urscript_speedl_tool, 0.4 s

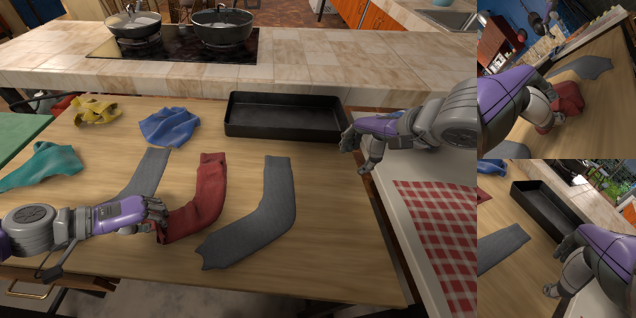R 260 353 312, 0 100 0, -19 0 98, 50, tips 15 15 124, 21 79 125, 4 80 125, -13 80 122. L -191 483 215, 41 89 19, -80 45 -39, 8, tips 15 -35 125, 21 -58 125, 4 -59 125, -13 -59 121. Base. Head 0 49. Camera 1305, 0 75 66, 100 0 0

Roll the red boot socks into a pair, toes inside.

speedl(in_tool([0.000, 0.000, 0.000, 0.00, 0.00, 0.00]), a=5) # right
rq_move(123) # right
set_thumb([0.000, 0.000, 0.000]) # right
set_index([0.000, 0.000, 0.000]) # right
set_middle([0.000, 0.000, 0.000]) # right
set_ring([0.000, 0.000, 0.000]) # right
speedl(in_tool([0.002, -0.004, -0.008, -0.43, 0.02, 0.01]), a=5) # left
rq_move(236) # left
set_thumb([0.000, 0.000, 0.000]) # left
set_index([0.000, 0.000, 0.000]) # left
set_middle([0.000, 0.000, 0.000]) # left
set_ring([0.000, 0.000, 0.000]) # left
set_base([0.000, 0.000, 0.000])
set_head([0.00, 0.00])
